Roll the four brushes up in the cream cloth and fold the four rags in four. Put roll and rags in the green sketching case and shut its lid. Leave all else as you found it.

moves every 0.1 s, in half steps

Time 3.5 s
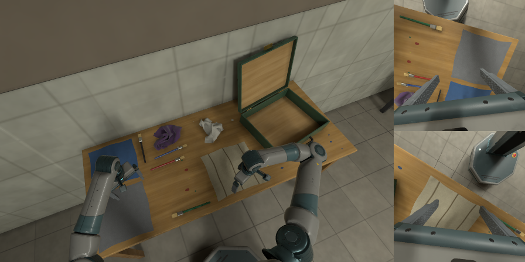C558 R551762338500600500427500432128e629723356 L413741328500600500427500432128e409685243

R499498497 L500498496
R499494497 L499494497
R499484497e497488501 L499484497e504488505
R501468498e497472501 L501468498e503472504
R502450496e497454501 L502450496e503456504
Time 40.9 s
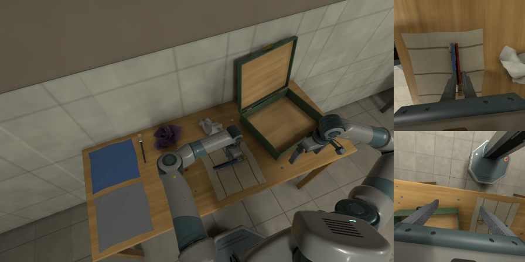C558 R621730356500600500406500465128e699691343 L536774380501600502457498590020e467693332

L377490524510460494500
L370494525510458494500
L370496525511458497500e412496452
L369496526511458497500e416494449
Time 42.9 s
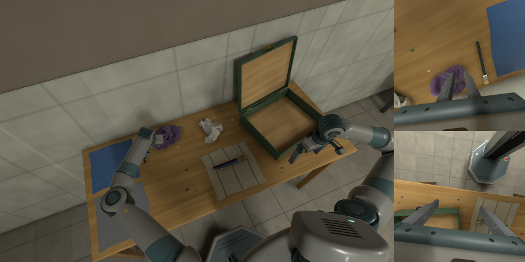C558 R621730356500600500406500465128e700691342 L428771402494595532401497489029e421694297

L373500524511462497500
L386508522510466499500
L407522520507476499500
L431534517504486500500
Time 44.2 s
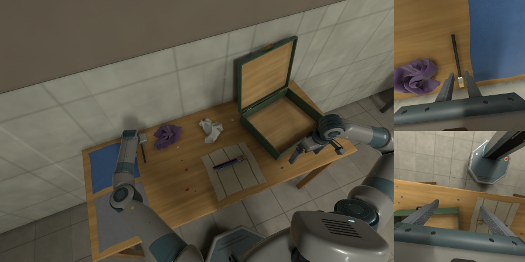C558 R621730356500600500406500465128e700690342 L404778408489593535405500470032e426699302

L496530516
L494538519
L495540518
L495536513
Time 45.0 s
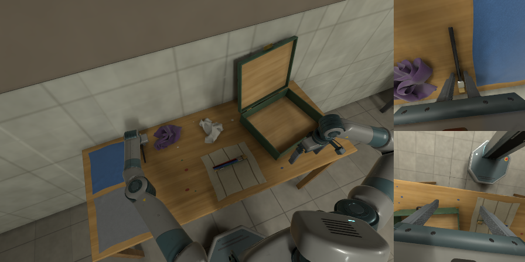C558 R621730356500600500406500465128e700690342 L403788413489593535405500470028e437704311

hold
hold
L500502496500500500493
hold
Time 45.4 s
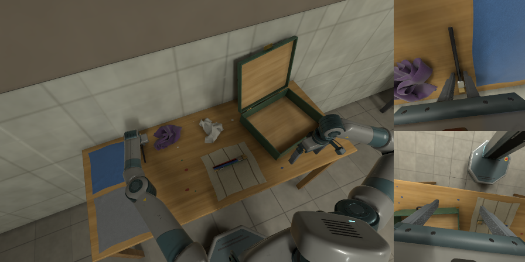C558 R621730356500600500406500465128e700691342 L403788413489593535405500470022e438705311

L500502496500500500493
hold
L502502496500500500494
hold
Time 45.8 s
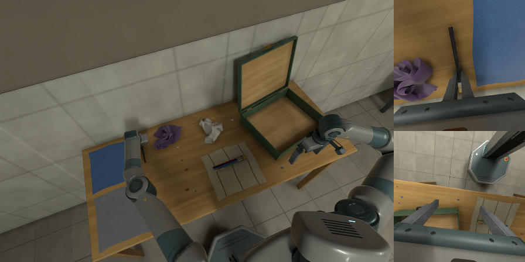C558 R621730356500600500406500465128e700691342 L403788413489593535405500470011e438705311

L500502496500500500496
hold
hold
L500502496500500500504
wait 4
L502490492
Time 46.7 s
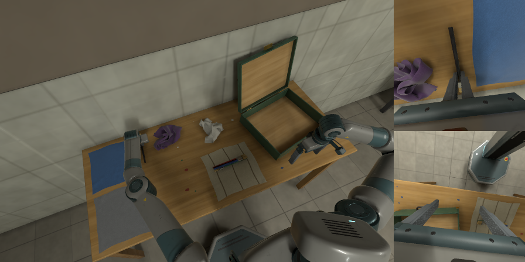C558 R621730356500600500406500465128e700691342 L403788413489593535405500470010e438705311

L505476487
L509452480e454472468
L512432474e445460459
L519422469e444454456
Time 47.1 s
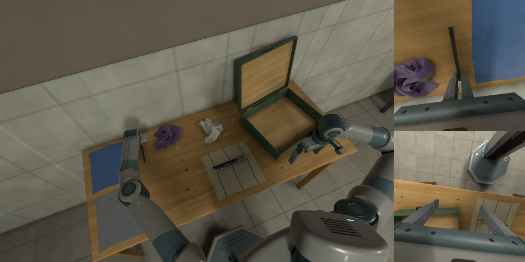C558 R621730356500600500406500465128e700690342 L404782411488593535405499470010e431701306

L529424468501496498500
L550436468501486498500
L573452467498476499500
L596466466498466499500
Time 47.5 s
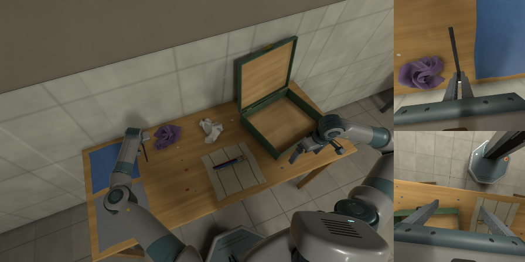C558 R621730356500600500406500465128e700690342 L411771406486593535407500464010e422694298

L614476467498460499500
L622482464500456500500
L627484465500454500500e521494528
L627486465500454500500e530496537
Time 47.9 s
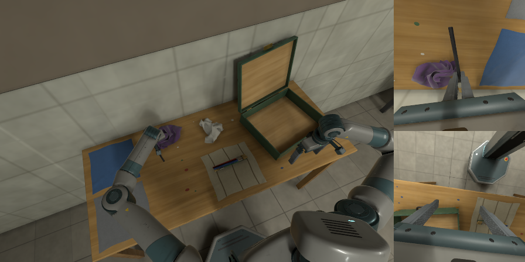C558 R621730356500600500406500465128e700690342 L430768401478593531418500443010e422693299

L627486465500454500500e538498544
L628488463498454499500e546500550
L626486462498454499500
L626486462498452499500
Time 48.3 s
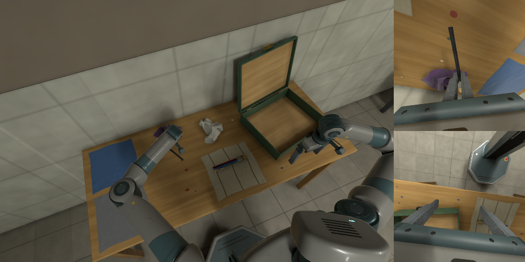C558 R621730356500600500406500465128e700691342 L451766396471593524436500423010e428692306

L628486463500452500500
L627490465500452500500
L624494465500454500500
L623500467500454500500e587516562
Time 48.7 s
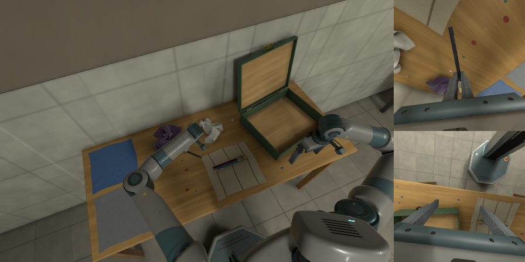C558 R621730356500600500406500465128e700691342 L472764390466593515459500409010e439695315

L622504469500454500500
L621506471500454500500e597506560
L621508471500454500500e597500556
L621508471500454500500e600486555
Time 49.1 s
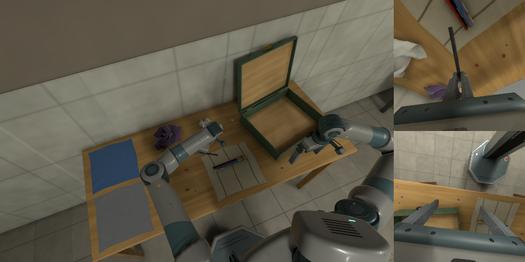C558 R621730356500600500406500465128e700691342 L492766386463593506484500401010e454696325

L621506471500454500500e601488549
L621506471500454500500e604498543
L622508469498454499500e605498537
L620510468501454498500e604496534
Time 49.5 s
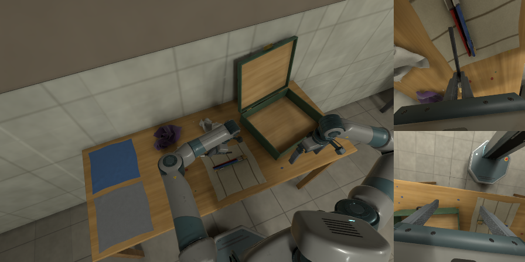C558 R621730356500600500406500465128e699691342 L513767382463593495511499401010e471695333

L617512470501456498500e601500528
L600520475501466498500e591520518
L583530482501476498500e578528511
L560542487500486500500
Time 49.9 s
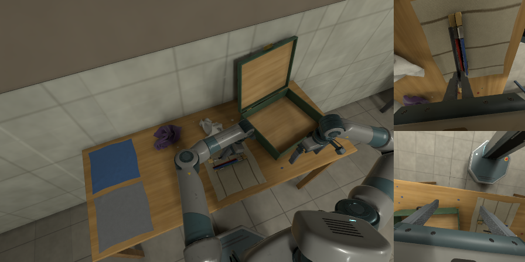C558 R621730356500600500406500465128e699691343 L530770378465593487532499405010e486697336

L539548492
L523544495
L512536495
L504526497
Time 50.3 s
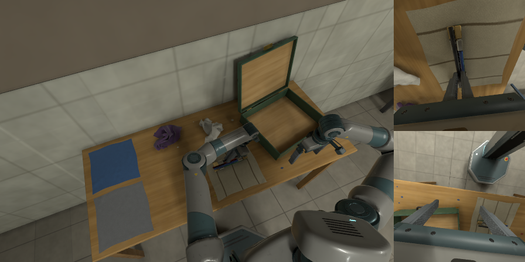C558 R621730356500600500406500465128e699691343 L536778377465593486535499406010e492702336

L499518497
hold
hold
hold
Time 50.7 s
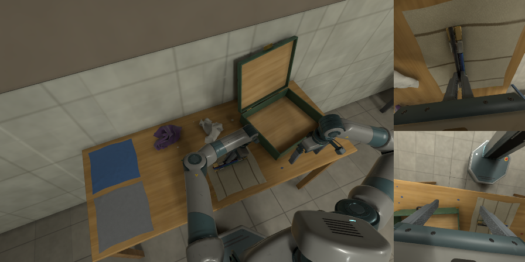C558 R621730356500600500406500465128e699691343 L536781377465593487535499406010e492703336

hold
L499502497500500500508
L498506499500500500510
L498506499500500500503
hold
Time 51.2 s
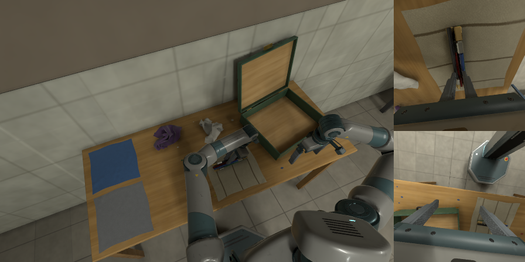C558 R621730356500600500406500465128e699691343 L536781377465593486535499406020e492704336

hold
hold
hold
hold
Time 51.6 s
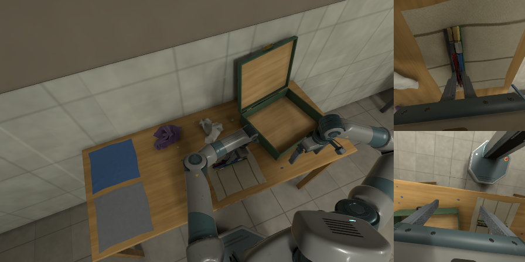C558 R621730356500600500406500465128e699691343 L536782377465593486535499406013e493704336

L499498497
L499498497501500498504
hold
hold
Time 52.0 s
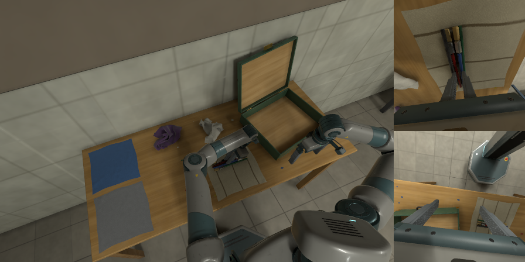C558 R621730356500600500406500465128e699691343 L536782377465593487535499406017e492704336

hold
hold
hold
L499490497
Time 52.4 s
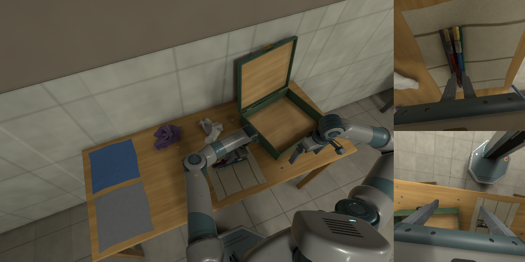C558 R621730356500600500406500465128e699691343 L536782377465593487535499406017e492704336

L499480497
L501466498
L501456498
L498454499498506499500
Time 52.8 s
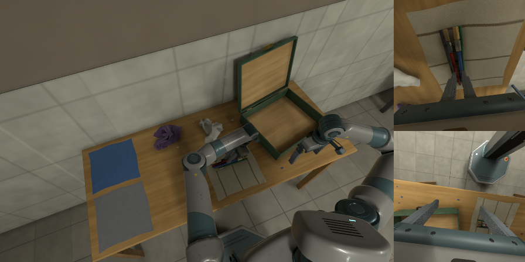C558 R621730356500600500406500465128e699691343 L536777378466593487535500406017e491702336

L496460500496514498500
L492472502494526494500
L489484503492534493500e489480503
L489492503490540492500
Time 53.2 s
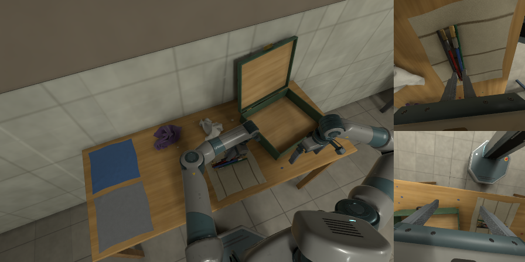C558 R621730356500600500406500465128e699691343 L535772378466593488523496403017e489698336

L489496503490542492500
L488496505490544492500
L486496504490544490500
L486496504490544490500
